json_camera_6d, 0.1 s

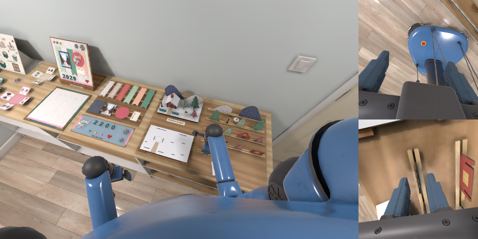R 160 177 878, -1 55 84, 29 -80 52, 30. L -285 284 701, 1 54 84, 98 -19 11, 94. Base. Camera 898, 0 -54 -84
{"right": {"position": [0.160, 0.177, 0.878], "rotation": [-0.956, -0.249, 0.154, 0.292, -0.800, 0.525], "gripper": 0.030}, "left": {"position": [-0.285, 0.284, 0.701], "rotation": [-0.221, -0.819, 0.529, 0.975, -0.188, 0.115], "gripper": 0.094}, "base": [0.000, 0.000, 0.000]}

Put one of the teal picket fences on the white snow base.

{"right": {"position": [0.160, 0.185, 0.890], "rotation": [-0.957, -0.248, 0.152, 0.291, -0.801, 0.522], "gripper": 0.030}, "left": {"position": [-0.285, 0.283, 0.701], "rotation": [-0.221, -0.820, 0.529, 0.975, -0.188, 0.115], "gripper": 0.094}, "base": [0.000, 0.000, 0.000]}
